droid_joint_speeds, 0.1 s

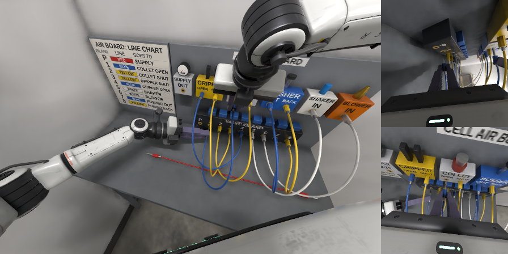R joints 127 46 -106 129 -94 93 -71, 434 -227 227, 46 -26 -85, -49 -87 0, 13. L joints 60 19 -80 76 133 -38 3, 472 -159 63, -7 -95 -31, -16 -29 94, 13. Torso joints 336. Base. Head -13 47. Camera 147 -18 485, 66 -16 -73, -23 -97 0

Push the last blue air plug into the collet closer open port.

[-0.03, -0.01, -0.02, -0.10, -0.04, -0.02, -0.09, 1.00, 0.01, -0.10, 0.05, -0.18, 0.02, -0.09, -0.04, 1.00, 0.000, 0.000, 0.000, 0.00, 0.00, 0.00]
